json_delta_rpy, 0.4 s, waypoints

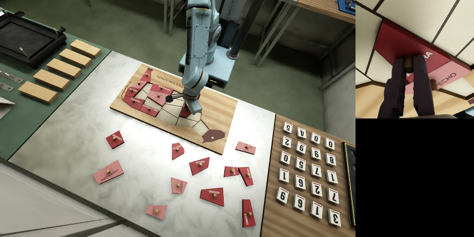R 521 61 39, 0 0 -100, -66 -75 0, 10. Base. Camera 960 121 697, -48 -10 -87, -38 92 10

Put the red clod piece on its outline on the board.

{"arm": {"position": {"x": 0.1, "y": 0.1, "z": -0.9}, "rotation": {"roll": 0.1, "pitch": 0.1, "yaw": 0.0}, "grip": 0.35}, "base": {"forward": 0.0, "left": -0.1, "turn_left": 0.0}}
